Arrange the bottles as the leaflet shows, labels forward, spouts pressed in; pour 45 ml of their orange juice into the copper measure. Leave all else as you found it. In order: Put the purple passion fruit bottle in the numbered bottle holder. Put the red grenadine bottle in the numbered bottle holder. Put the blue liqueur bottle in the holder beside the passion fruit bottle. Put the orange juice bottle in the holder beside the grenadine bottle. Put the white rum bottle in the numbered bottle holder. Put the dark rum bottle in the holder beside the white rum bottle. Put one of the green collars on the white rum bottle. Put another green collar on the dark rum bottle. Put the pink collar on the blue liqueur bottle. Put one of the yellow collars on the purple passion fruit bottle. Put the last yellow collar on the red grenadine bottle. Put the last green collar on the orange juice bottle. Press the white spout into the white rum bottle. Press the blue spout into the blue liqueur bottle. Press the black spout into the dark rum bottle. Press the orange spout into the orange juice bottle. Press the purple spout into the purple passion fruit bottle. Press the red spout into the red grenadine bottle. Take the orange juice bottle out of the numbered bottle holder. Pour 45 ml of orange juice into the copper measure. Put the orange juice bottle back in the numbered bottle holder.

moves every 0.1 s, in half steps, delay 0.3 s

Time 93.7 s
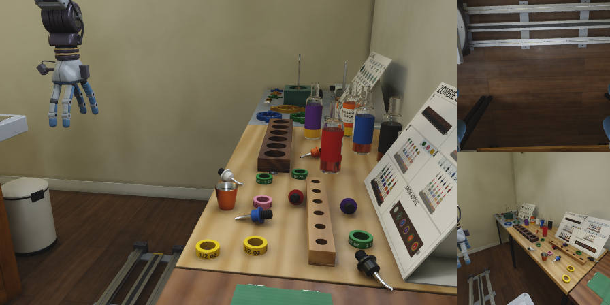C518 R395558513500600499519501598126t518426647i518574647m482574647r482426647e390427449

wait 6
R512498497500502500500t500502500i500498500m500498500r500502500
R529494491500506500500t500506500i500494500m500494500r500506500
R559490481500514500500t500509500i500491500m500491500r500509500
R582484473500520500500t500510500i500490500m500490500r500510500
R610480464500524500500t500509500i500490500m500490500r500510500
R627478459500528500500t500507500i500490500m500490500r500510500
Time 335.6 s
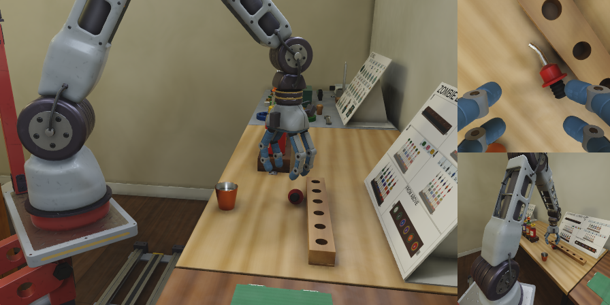C518 R531578461500600499553499415055t518464647i518535647m482535647r482465647e461452452

R506500492500576500500
R505500494500556500500
R502500497500536500500
R500500497500518500500
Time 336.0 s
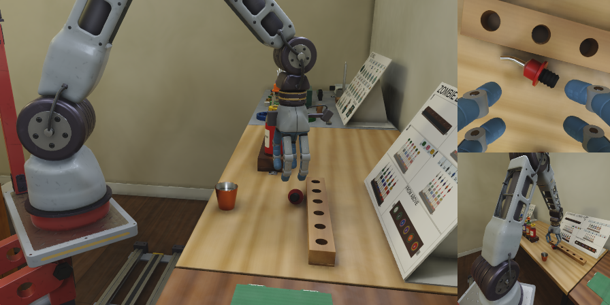C518 R532578459500600500495500400055t518464647i518535647m482535647r482465647e462453451

R501500498
hold
hold
hold
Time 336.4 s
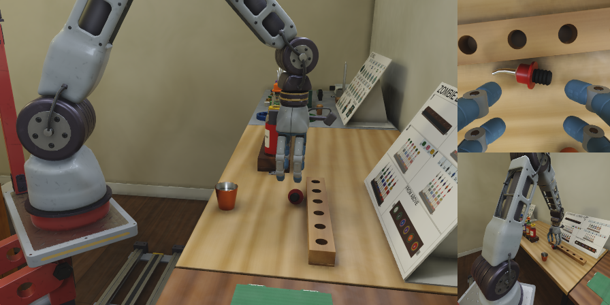C518 R533578458500600500473500404055t518464647i518535647m482535647r482465647e462453451

R489518505495510484500
R484538508490518470500
R486548509491516471500
R496550505496508485500
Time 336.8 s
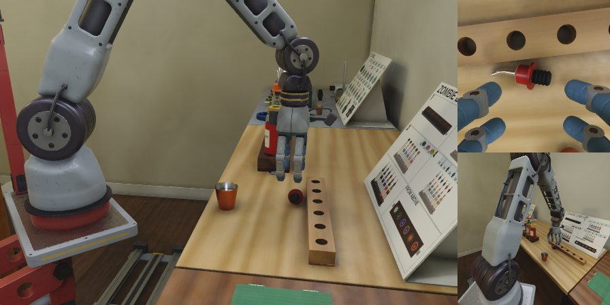C518 R533579458503600499471499404055t518464647i518535647m482535647r482465647e462452451

R502542501499504494500
R504534498t500502500i500498500m500498500r500502500
R504518498t500506500i500495500m500495500r500505500
R501508498i500495500m500495500r500505500
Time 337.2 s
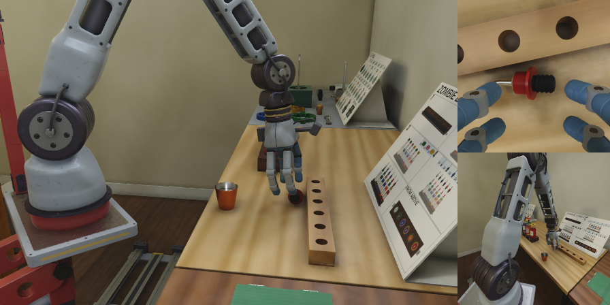C518 R531589459516599494463500407055t518464647i518535647m482535647r482465647e463453454

Rt500506500i500494500m500495500r500505500
Rt500505500i500494500m500494500r500505500
Rt500502499i500498499m500498499r500502499
Rt500506498i500492498m500492498r500508498
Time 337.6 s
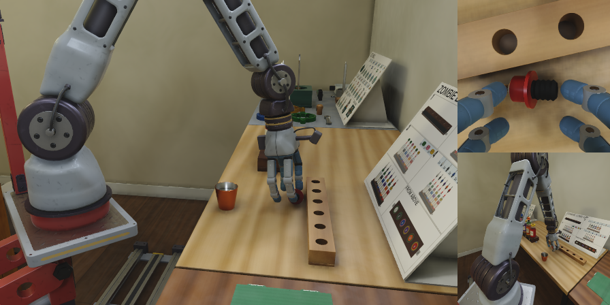C518 R532591459516599494463500407044t518471647i518530647m482531647r482470647e465454454

Rt500511497i500485496m500486496r500515496
Rt500507498i500490497m500491498r500509498
Rt500505499i500492498
Rt500505500i500492499r500500501
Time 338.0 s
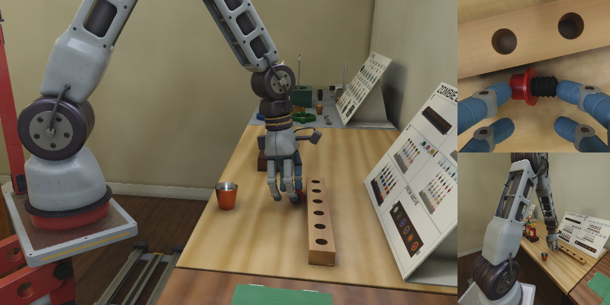C518 R532591459516599494463500407034t518476646i518526646m482522645r482479645e465454454

Rm500499501
Ri500492498r500501500
Rt500503499i500493498m500501501r500499500
R494500501t500502500i500496499m500503501r500497501
R487494501t500501500m500504501r500496501
R474492501i500497499m500504501r500496501
